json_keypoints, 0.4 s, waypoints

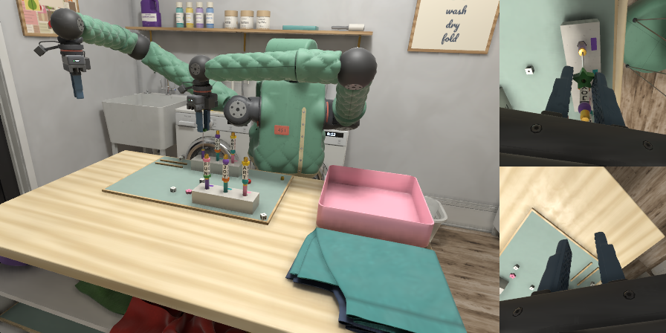R 519 -738 1150, 0 0 -100, -77 -64 0, 28. L 417 -351 1029, 0 1 -100, -83 56 0, 23. Camera 1542 -135 1322, -93 -3 -36, -5 100 3
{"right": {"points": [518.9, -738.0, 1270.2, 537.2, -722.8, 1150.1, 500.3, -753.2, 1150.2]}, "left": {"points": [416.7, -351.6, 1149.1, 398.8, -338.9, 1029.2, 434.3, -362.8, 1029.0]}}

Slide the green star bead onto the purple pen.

{"right": {"points": [519.1, -737.9, 1270.1, 537.5, -722.6, 1150.0, 500.5, -753.1, 1150.1]}, "left": {"points": [416.0, -354.0, 1115.7, 400.5, -343.4, 995.7, 432.0, -364.6, 995.8]}}
